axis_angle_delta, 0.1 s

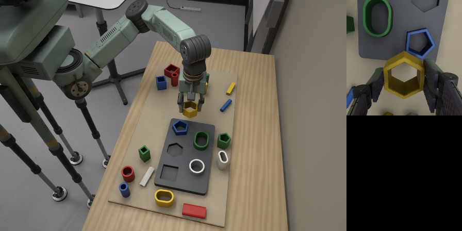R 686 -38 139, 0 0 -100, -100 -6 0, 51. Base. Camera 724 -618 820, -10 61 -79, 98 17 0

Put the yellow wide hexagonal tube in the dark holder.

position: -1.2 -4.9 -0.1; rotation: -0.03 0.19 -0.98 2.5; gripper: 4.1
